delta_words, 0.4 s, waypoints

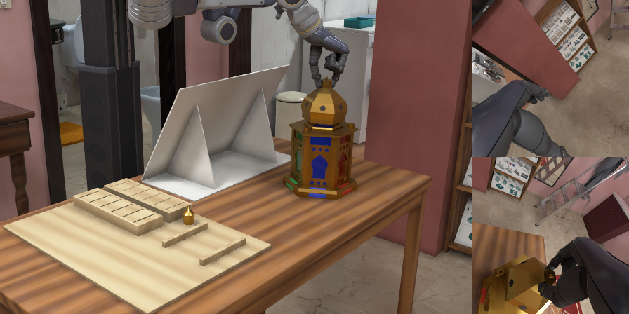R 217 286 1369, -1 100 0, 95 1 32, 9, tips 17 30 124, 16 63 125, 7 45 63, -10 43 56, -22 42 51. L 196 199 2074, 0 100 0, -85 0 -53, 96, tips 15 12 123, 21 -106 124, 4 -106 125, -13 -107 122, -28 -104 102. Base. Camera 553, 0 33 94, 100 -1 0

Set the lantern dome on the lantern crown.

R left 1 near 2 tipaway 0 close 9t502517495i501484495m500500500r500500500l500500500 L right 0 B500500500
